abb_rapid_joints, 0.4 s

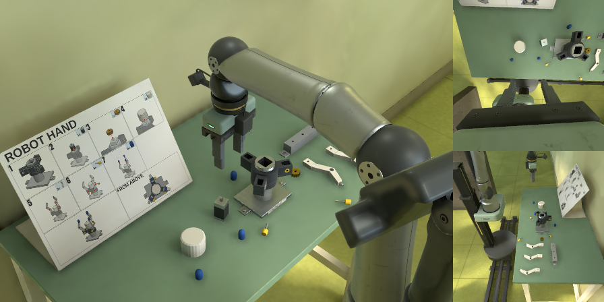R joints 5 0 -3 98 0 82 -14, 435 -51 313, 0 0 -100, 11 -99 0, 52. Torso joints 417. Base. Camera -166 577 1073, 53 -54 -65, -72 -70 0
MoveAbsJ [4.6,0.0,-2.9,97.8,0.1,82.5,-14.1], vmax, fine, tool0;
g_MoveTo 52.1;
Set_torso [417.3];
Set_base [0.0,0.0,0.0];

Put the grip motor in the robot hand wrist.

MoveAbsJ [7.2,10.2,-4.5,100.9,0.8,69.2,-24.2], vmax, fine, tool0;
Set_base [0.0,-0.2,0.0];
